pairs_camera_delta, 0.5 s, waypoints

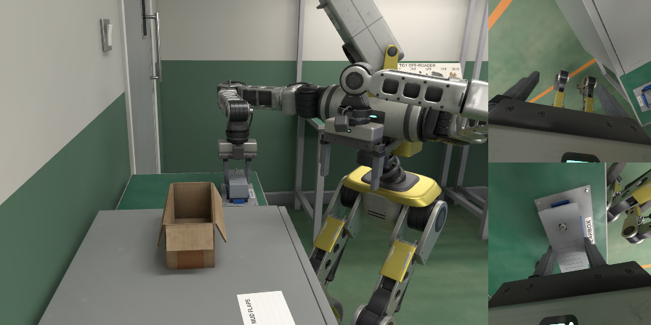R -21 52 1286, -1 95 31, 100 -2 9, 51. L 224 31 919, -1 95 31, -73 -22 65, 110. Base. Camera 503, 1 -95 -31

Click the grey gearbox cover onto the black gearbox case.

R: position x=+0 y=+12 z=+5 rotation rx=-0.1 ry=+0.1 rz=-0.1 grip=-10 | L: position x=-1 y=+0 z=+0 rotation rx=+0.0 ry=+0.0 rz=-0.1 | base forward=+0 left=+0 turn_left=+0.0
